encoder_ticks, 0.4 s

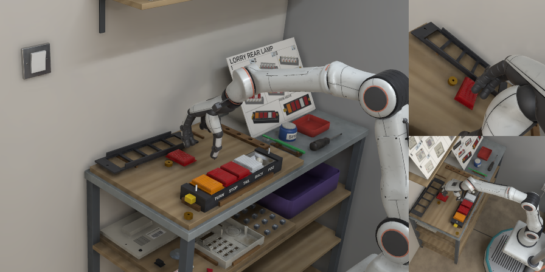R joints -5 15 94 -10 39 -10, 724 75 98, 0 0 -100, 100 8 0, 79, tips 22 16 177, 34 117 178, 9 117 178, -14 57 93, -31 56 85. Torso joints 384. Camera -462 1258 969, 63 -63 -45, -68 -73 7
1997,2222,3113,1935,2494,1931,79,22,16,177,34,117,178,9,117,178,-14,57,93,-31,56,85,384

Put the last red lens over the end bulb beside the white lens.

1990,2351,2980,1932,2487,1944,79,22,16,177,34,116,178,9,116,178,-14,58,93,-30,56,85,384
